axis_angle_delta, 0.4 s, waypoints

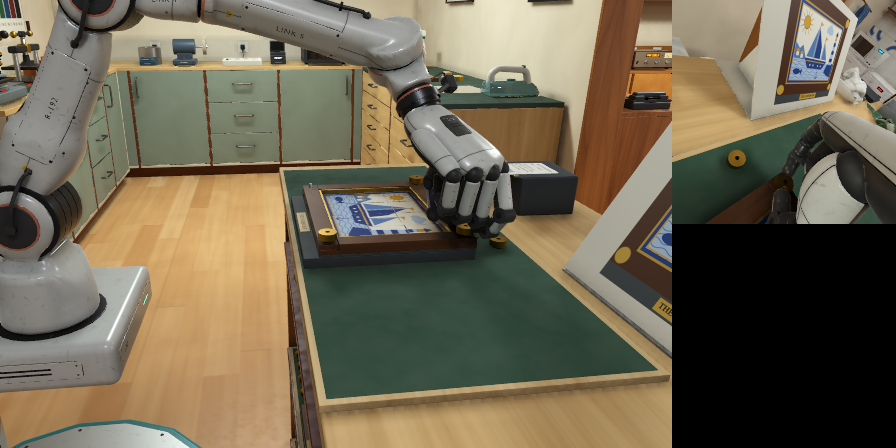R 714 -138 44, 2 0 -100, 53 -85 1, 9, tips 24 45 154, 25 86 156, 9 64 89, -14 61 79, -31 59 72. Base. Camera 427 -855 346, 12 93 -36, 99 -13 1

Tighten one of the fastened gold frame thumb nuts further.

position: -0.1 0.4 -0.1; rotation: 0.01 0.02 -1.00 30.2; gripper: 0.0; thumb: 0.4 1.5 -0.6; index: 0.3 -1.6 -0.8; middle: 0.0 0.0 0.0; ring: 0.0 0.0 0.0; little: 0.1 0.0 0.1
base: 0.0 0.0 0.0
